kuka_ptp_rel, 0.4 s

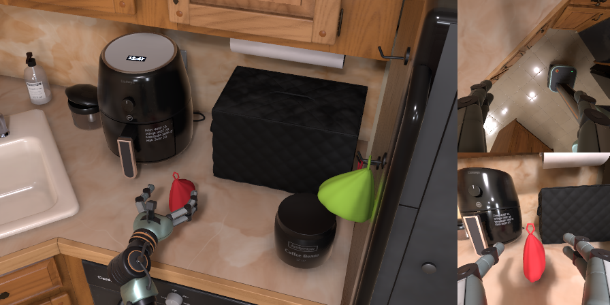R joints 19 0 101 -62 -54 140, 658 -403 114, 70 -71 -4, -71 -70 0, 94, tips 0 -56 146, 12 55 147, -12 55 147. L joints 16 137 84 136 -110 86, 324 498 414, 0 0 -100, 0 -100 0, 126, tips 0 75 145, 12 -74 147, -12 -74 147. Torso joints 651. Camera -225 -90 1027, 68 -36 -64, -47 -88 0

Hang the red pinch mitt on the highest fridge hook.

R: PTP_REL {A1 0.33, A2 0.02, A3 0.55, A4 0.57, A5 -0.43, A6 -0.94}
R: GRIP(95.0)
L: PTP_REL {A1 -0.47, A2 0.87, A3 -0.96, A4 0.68, A5 -0.30, A6 -0.61}
SET_torso({t1 -29.2})
